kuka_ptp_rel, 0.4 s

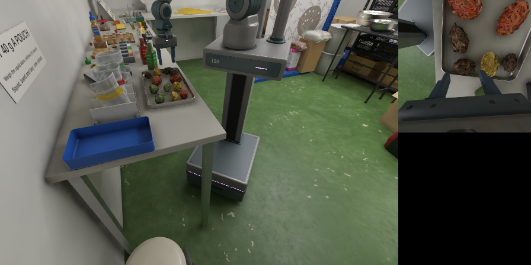R joints 109 39 33 134 -63 23 105, 124 -350 888, -1 -1 -100, 81 -58 0, 60. Torso joints 602. Base. Camera 938 191 1236, -69 -30 -66, -40 92 0

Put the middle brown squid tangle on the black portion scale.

PTP_REL {A1 -2.19, A2 1.63, A3 -2.37, A4 -0.13, A5 -3.78, A6 -1.49, A7 3.84}
